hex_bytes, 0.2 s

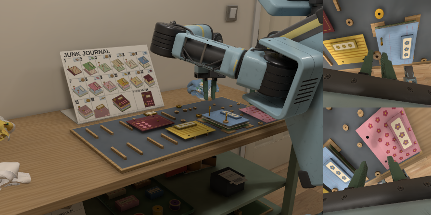R 404 429 1379, -4 100 5, 97 3 24, 47. L 195 391 1310, 3 99 -14, 97 0 23, 19. Base. Camera 514, 1 32 95, 100 -3 0

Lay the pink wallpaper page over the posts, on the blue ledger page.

87590582F80982F61A93686385B7F8800800800FFB800800800
